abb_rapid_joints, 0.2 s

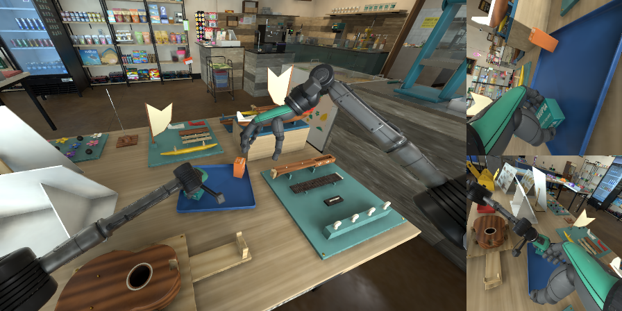R joints 72 42 -45 86 100 -87 -15, 520 -139 250, -30 17 -94, 51 86 0, 70, tips 15 4 125, 21 89 126, 4 89 126, -12 89 122, -26 87 110. L joints 57 22 -65 86 16 -70 23, 607 69 26, 20 38 -90, -88 47 0, 45, tips 16 -17 124, 21 -77 125, 4 -77 125, -13 -77 121, -27 -74 109. Torso joints 240. Base. Camera 147 -12 526, 79 -11 -60, -13 -99 2
T_ROB_R: MoveAbsJ [72.4,42.5,-44.6,86.1,99.5,-87.5,-14.6], vmax, fine, tool0;
T_ROB_R: g_MoveTo 69.6;
T_ROB_R: Set_thumb [14.8,4.5,124.5];
T_ROB_R: Set_index [20.9,89.1,125.8];
T_ROB_R: Set_middle [3.7,89.0,125.7];
T_ROB_R: Set_ring [-12.4,88.9,121.7];
T_ROB_R: Set_little [-26.5,87.4,109.6];
T_ROB_L: MoveAbsJ [57.5,22.4,-64.9,85.7,15.7,-69.8,23.2], vmax, fine, tool0;
T_ROB_L: g_MoveTo 45.1;
T_ROB_L: Set_thumb [15.9,-17.1,124.4];
T_ROB_L: Set_index [21.0,-77.3,125.5];
T_ROB_L: Set_middle [3.9,-77.1,125.4];
T_ROB_L: Set_ring [-12.9,-76.6,121.2];
T_ROB_L: Set_little [-27.1,-74.1,109.0];
Set_torso [240.1];
Set_base [0.0,0.0,0.0];

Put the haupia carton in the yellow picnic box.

T_ROB_R: MoveAbsJ [72.6,42.2,-44.9,85.9,98.6,-87.1,-15.1], vmax, fine, tool0;
T_ROB_R: g_MoveTo 64.3;
T_ROB_R: Set_thumb [14.8,8.5,124.5];
T_ROB_R: Set_index [20.9,86.1,125.8];
T_ROB_R: Set_middle [3.7,84.0,125.7];
T_ROB_R: Set_ring [-12.4,83.9,121.7];
T_ROB_R: Set_little [-27.5,85.4,109.6];
T_ROB_L: MoveAbsJ [57.9,22.5,-64.5,86.3,16.2,-70.5,22.9], vmax, fine, tool0;
T_ROB_L: g_MoveTo 30.2;
T_ROB_L: Set_thumb [15.9,-33.3,121.9];
T_ROB_L: Set_index [21.1,-68.2,124.1];
T_ROB_L: Set_middle [4.1,-72.2,124.6];
T_ROB_L: Set_ring [-12.7,-74.1,120.8];
T_ROB_L: Set_little [-27.1,-73.9,109.0];
Set_base [0.0,-0.1,0.0];
